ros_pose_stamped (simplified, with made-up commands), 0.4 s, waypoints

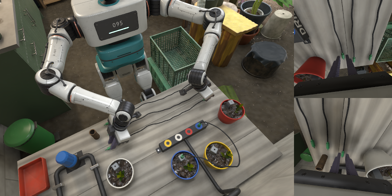R 550 -229 41, 4 -45 -89, 100 8 0, 20. L 509 321 41, -3 43 -90, -100 -7 0, 23. Camera 845 -121 804, -51 16 -84, 39 92 -6
right_pose: {position: {x: 0.5501, y: -0.2290, z: 0.0409}, orientation: {x: 0.661, y: 0.714, z: -0.156, w: 0.170}}
right_gripper: {position: 0.0198}
left_pose: {position: {x: 0.5090, y: 0.3212, z: 0.0406}, orientation: {x: -0.713, y: 0.666, z: 0.161, w: 0.150}}
left_gripper: {position: 0.0228}

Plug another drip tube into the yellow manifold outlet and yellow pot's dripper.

right_pose: {position: {x: 0.5515, y: -0.2401, z: 0.0173}, orientation: {x: 0.661, y: 0.714, z: -0.155, w: 0.170}}
left_pose: {position: {x: 0.5089, y: 0.3338, z: 0.0168}, orientation: {x: -0.714, y: 0.663, z: 0.165, w: 0.151}}
